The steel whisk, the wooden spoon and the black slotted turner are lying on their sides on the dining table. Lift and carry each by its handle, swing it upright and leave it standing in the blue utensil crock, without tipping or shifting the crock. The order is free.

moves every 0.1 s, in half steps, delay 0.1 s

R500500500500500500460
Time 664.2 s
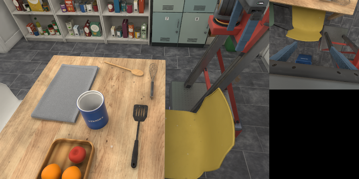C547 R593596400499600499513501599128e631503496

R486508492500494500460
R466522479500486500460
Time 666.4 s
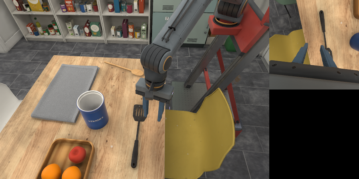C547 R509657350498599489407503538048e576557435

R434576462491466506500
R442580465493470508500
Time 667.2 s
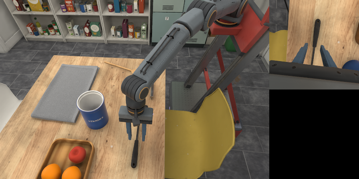C547 R495679342497598483401500514048e566585430

R501504498
R499516497
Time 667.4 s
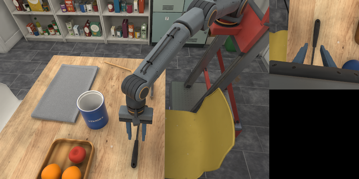C547 R495679341497598483401500514048e566585430

R497530493
R496538491
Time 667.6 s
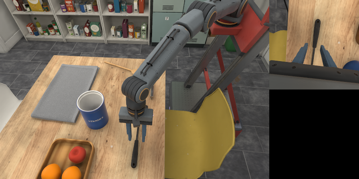C547 R495682341497598483401500514048e566588429

R496542491
R497532493
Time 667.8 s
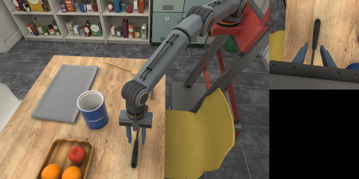C547 R495687340497599483401500514048e565594428

R499522495
R499510497
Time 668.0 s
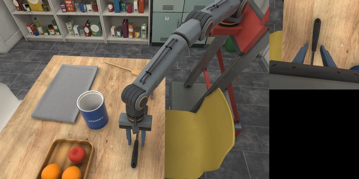C547 R494689339497598483401500514048e565597428

hold
hold
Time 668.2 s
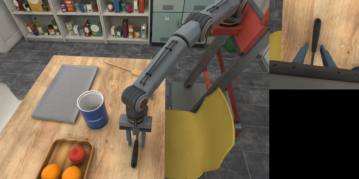C547 R494690339497598483401500514048e565597428

hold
R500500500500498500460
R500500500500498500460
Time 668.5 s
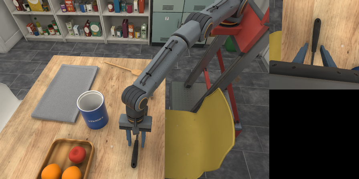C547 R494690339497598483401500514048e565597428

R500500500500500500460
R500498500500500500460
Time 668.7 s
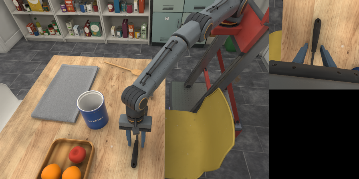C547 R494690339497598483401500513036e565597428

R500500500500500500475
hold
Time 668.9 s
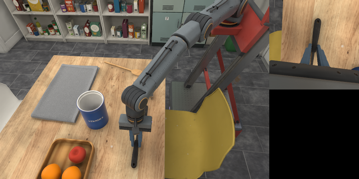C547 R494690339497598483401500513019e565598428

R500494500
R497472501497500501500
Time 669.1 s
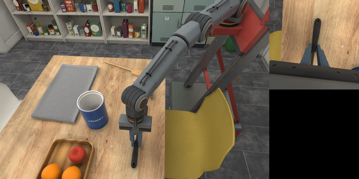C547 R494690339497598483401500513019e565597428

R490444501495500501500
R478420505488500500500
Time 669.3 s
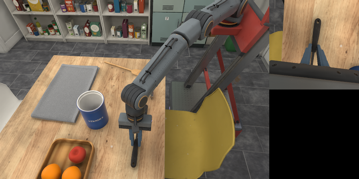C547 R493684339497598481401499513019e565592429

R467408508482500499500
R458400512479502499500
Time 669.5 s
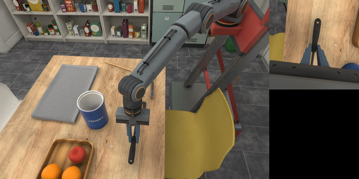C547 R490674340497597474401501513019e564584432

R458402512477502500500
R458404515474502501500
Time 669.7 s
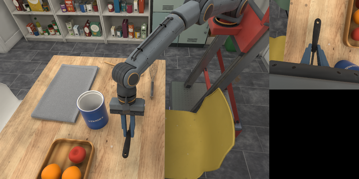C547 R485664341497594466401502514019e562577437

R457400516473502502500
R458402519475502503500
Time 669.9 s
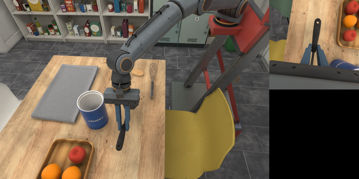C547 R481653343496590456401503514019e561569442

R457402521472502504500
R457402521472502504500
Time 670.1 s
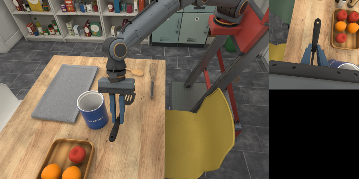C547 R476642345494585447401503515019e561562447

R457402521472502504500
R457402521471504506500
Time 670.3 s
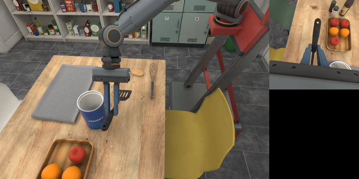C547 R471631347493579439401503515019e560558452

R453402523468504506500
R451404524468504506500
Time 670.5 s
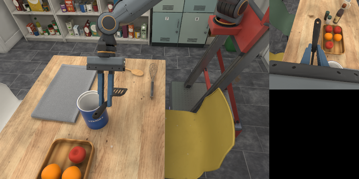C547 R466620349490571430401502516019e560553457

R448408525465504507500
R447414522464504509500
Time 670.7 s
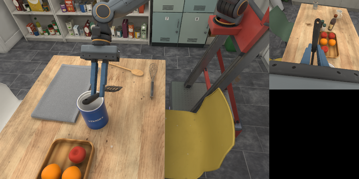C547 R460610352487561422402502518019e559551461

R447422522464504509500
R447436517464504509500
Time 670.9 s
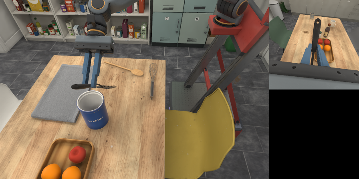C547 R455602354485550415402502519019e557550464

R449446516463504511500
R450458514466504510500
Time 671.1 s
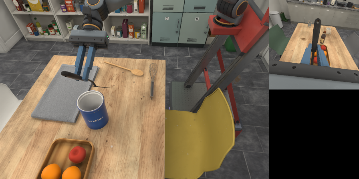C547 R449596356482537409402501520019e555552467

R455468513467504508500
R463490511473504507500
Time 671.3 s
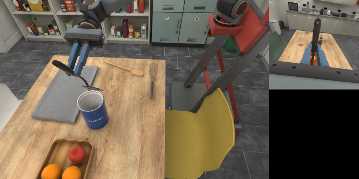C547 R444592357480525405402500521019e552555468

R476510509481504505500
R488510504491502504500
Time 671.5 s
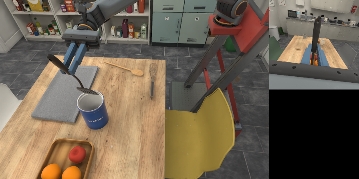C547 R441593358478518404402500522019e551558468

hold
hold
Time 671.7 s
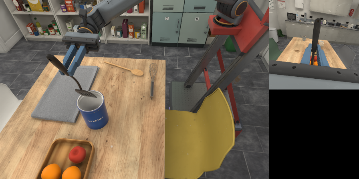C547 R440593358478516404403499522019e550558468

hold
R503522499
R503544499
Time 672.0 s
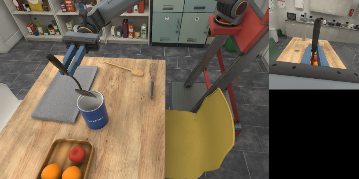C547 R441594358478516404403499522019e550559468

R499564497
R500572496
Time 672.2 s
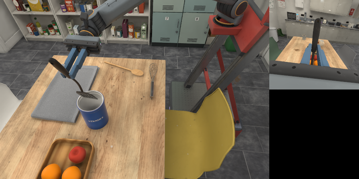C547 R441600358478516404403499522019e549561468

R501580494501500498500
R501580494
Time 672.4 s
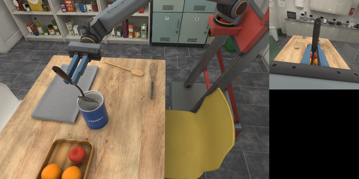C547 R441608358478516404403500522019e547565467

R499580495
R499578495
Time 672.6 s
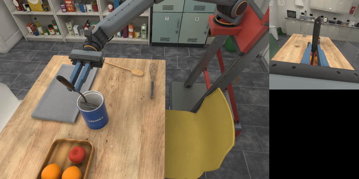C547 R441617357478517404403500522019e546570466

R500572493
R501562494
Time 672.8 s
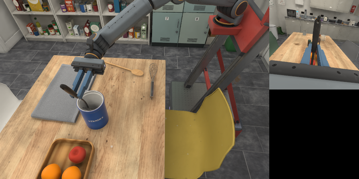C547 R441626356478517404402500522019e544574465

R500548496
R499532497
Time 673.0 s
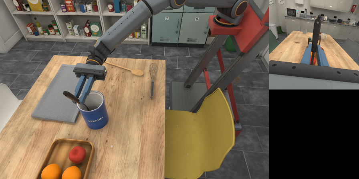C547 R441633356478517404402500522019e543578464

R500516500
hold
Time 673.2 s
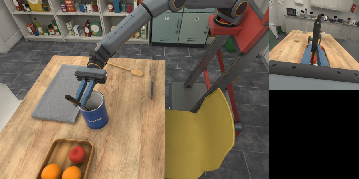C547 R440636355478517404402500522019e543579464

hold
hold
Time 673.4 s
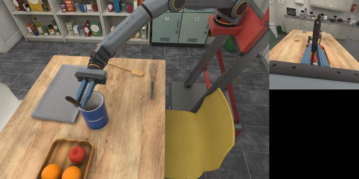C547 R440636355478517404403500522019e543579464

R500500500500500500529
hold
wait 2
